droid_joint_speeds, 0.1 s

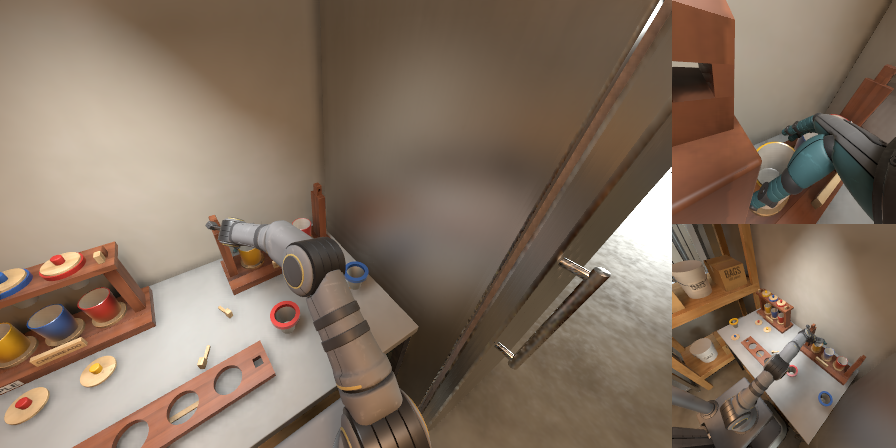R joints 9 52 27 66 108 -42 -62, 713 16 128, 42 23 -88, 50 -86 1, 81, tips 13 -9 104, 20 86 105, 5 88 105. Torso joints 586. Base. Camera 13 112 710, 66 -42 -62, -54 -84 0

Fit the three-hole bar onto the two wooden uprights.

[-0.05, -0.49, -0.06, 0.72, -0.10, -0.06, 0.56, 0.25, 0.000, 0.000, 0.000, 0.000, -0.035, 0.002, 0.000, -0.038, 0.000, 0.000, 0.000, 0.000, 0.00]
